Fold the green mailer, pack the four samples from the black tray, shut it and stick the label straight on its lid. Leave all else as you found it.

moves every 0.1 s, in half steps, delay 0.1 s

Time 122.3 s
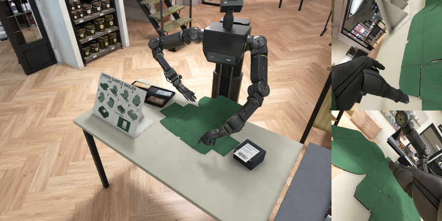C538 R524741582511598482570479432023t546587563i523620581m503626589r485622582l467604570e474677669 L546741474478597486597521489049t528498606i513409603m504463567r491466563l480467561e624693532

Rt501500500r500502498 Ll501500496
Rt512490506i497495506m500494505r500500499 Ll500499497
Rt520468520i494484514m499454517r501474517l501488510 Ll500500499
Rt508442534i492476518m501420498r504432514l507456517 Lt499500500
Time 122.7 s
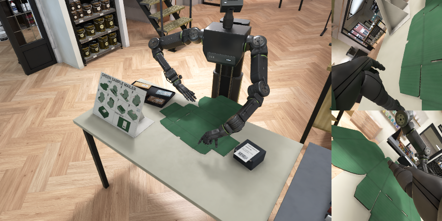C538 R524741582511598482570479432024t549586564i522620582m503625591r485622582l467604570e474677669 L546741474478597486597521489061t513510603i513411604m506463563r492466556l482467550e624693532

Rt477425537i493474516m502421470r506415482l513433497
Rt451429524i496482510m502454459r505438457l513442471
Rt455454509l514471464 Ll500500499
Rt471476499
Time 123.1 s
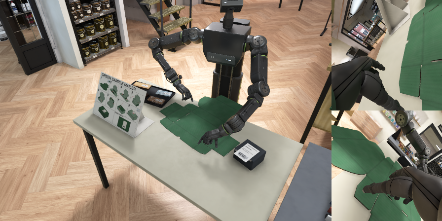C538 R524741582511598482570479432039t541514604i514593602m505539575r491537575l476538573e474677669 L546741474478597486597521489061t513510603i513411604m506463562r492466556l482467551e624693532

Rt490490498m500499495l500498494
Rt496503500i499496501m500500495r500500498l501500497 Lt500497501i499509501
R504502503t499509498i499491500 L502500500t500492500i499515493
R504504503t499513493i499489496 L502502500t500489497i500517489
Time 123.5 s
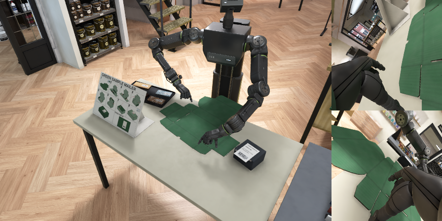C538 R524741582511598482570479432058t514491604i513588604m505536564r491533556l482532551e474677669 L546741474478597486597521489060t513510603i513412604m506463562r492466556l482467550e624693532

R504506501t500513488i500488490 L504504501t500488492i501512487
R502508500t500510488i501489487 L504506503t500488487i501510492
R502508500t501511492i501490491 L504508503t500490489i500503497
R502508500t500504496i501491495 L504508503t500489493i500504500
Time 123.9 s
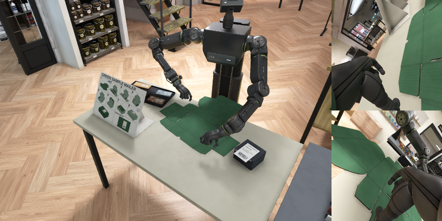C538 R524741582511598482570479432034t513508594i513572596m505536562r491534555l482533550e474677668 L546741474478597486597521489035t513495597i513432592m506463562r492466556l482467550e624693532

R504508501t500503499i500497499 L504508503t500498500i501504499
R504510501t500501500 L504510503t500502500i500501500
R504512503t500507499i500495499m500500499r500500499l500500499 L506512501t500498499i500502500
R502520502t500502500i500498500m500501500r501500500l500500501 L504518501t501487496i501509498m500500498r500499498l500500499
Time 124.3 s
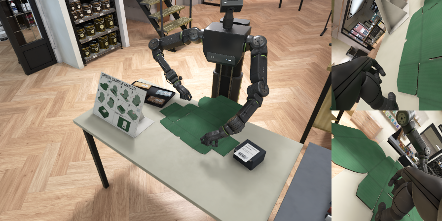C538 R524743582511598482570479432025t513513591i513565591m505536562r491534555l482533550e474678668 L546743474478597487597521489026t513489592i514437591m506463562r492466556l482467550e623694533

R502536502t500505499i501494499r500500499l500500499 L504534501t502479493i503517493m500500497r500500497l501500498
R502550500t500498500i500502500m500500501r500500501l500500501 L504550503t501499500i500498501m499500500r500500501l500500501
R502556500t500499500i500501500 L504558503r500500502l500500501
R500554498e505524483 L503554505i498489504m500500502r500500502
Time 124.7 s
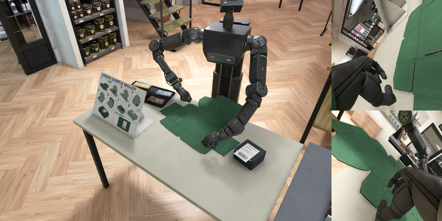C538 R524748583511598482570479432019t513517590i514561591m505537562r492534555l482533550e475680667 L547748474478597487597521489006t514474587i515448587m505463560r492466554l482467549e621694533

R498540498 L505538507
R497524493 L506522511
R494512487 L511510518
R489504482 L518504525
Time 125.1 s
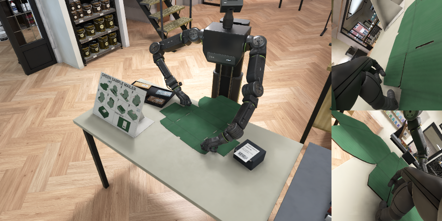C538 R524755582512598482570479432021t513516590i514563591m505536563r491534556l482533550e475683665 L547755474478597487597521489021t514484591i514437592m505463562r492466556l482467550e617694535

R485500483 L527502531t500501500
R480498486 L533500532e567528509
R477498492 L537500531
R476500496 L538500529t502501500
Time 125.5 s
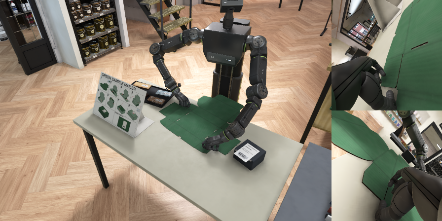C538 R521756579511598482570479432021t514516590i514563591m505536563r491534556l482533550e475684663 L550756478478597486597521489021t512484590i513437591m505463562r492466556l482467550e625699536

R476500498 L538500529t503501500
R476500498 L538500529
R476500496 L538502529
R477500494 L538502529t503502501
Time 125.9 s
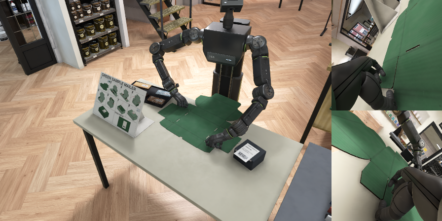C538 R517756579511598482570479432021t514516590i514563591m505536563r491534556l482533550e475684664 L556755482478597486597521489021t512483590i513437591m505463562r492466556l482467550e635702538

R479500494t499499501 L538502529
R479500492 L537502531t503503501
R479500492 L535502530
R479500492 L534502530
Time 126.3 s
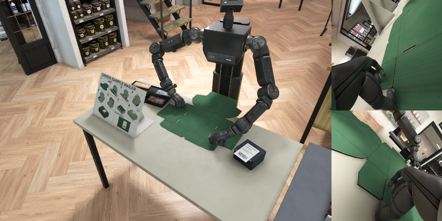C538 R514756578511598482570479432021t514516590i514563591m505536563r491534556l482533550e475683664 L561755486478597486597521489021t514483590i513437591m505463562r492466556l482467550e643704540

R481500493t498498500 L532502530t502503501
R483500493 L530502527
R489500494 L523504520t502503501
R492500497 L516504513
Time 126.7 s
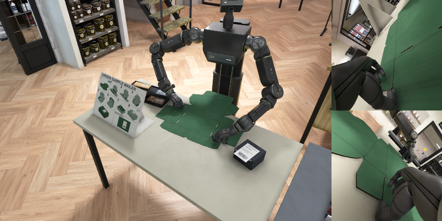C538 R510756577511598482570479432022t513515590i514563591m505536563r491534556l482533550e475684663 L566755491478597486597521489021t514484590i513437591m505463562r492466556l482467550e650705542

hold
hold
Lt502503501
hold
hold
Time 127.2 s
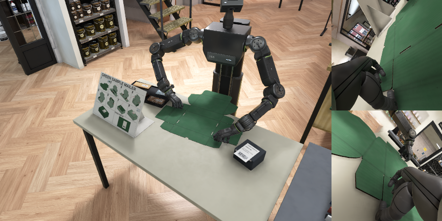C538 R509756576511598482570479432022t513515590i514563591m505536563r491534556l482533550e475684663 L567755492478597486597521489022t514484590i513437591m505463562r492466556l482467550e653705543

R501498504 L502498498
R500492510t500500501 L503494494
R500480514 L504482488
R499468516 L503468482t501503501
R493458505t501500500 L501456482500498500500t499500500
R484454487500502502500 L499454484t498498499
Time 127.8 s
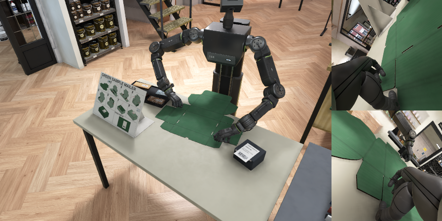C538 R509754578511598482570479432022t513515591i514563591m505536563r491534556l482533550e475682665 L568754490478597487597521489024t516487591i513437591m505463562r492466556l482467550e652704542

R470462459497504504500 L496462485
R459474432 L494474485500498498500
R448486412497506506500 L494486487500496498500
R442494399497506506500e502528425 L492494487
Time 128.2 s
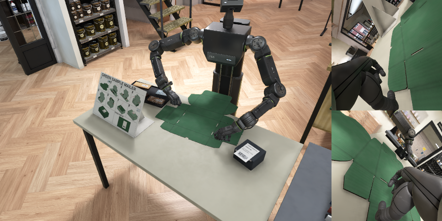C538 R505748573510598481570479431022t514515591i514563591m505536563r491534556l482533550e474680663 L567747488478597486597520490023t514485590i513437591m505463562r492466556l482467550e652702540

R439496394497508508500e504526414 L492498488498496498500
R439496392497506508500 L492498488498496498500
R437496392497506508500 L492498488498496498500
R439498392497506508500 L492498488500496498500
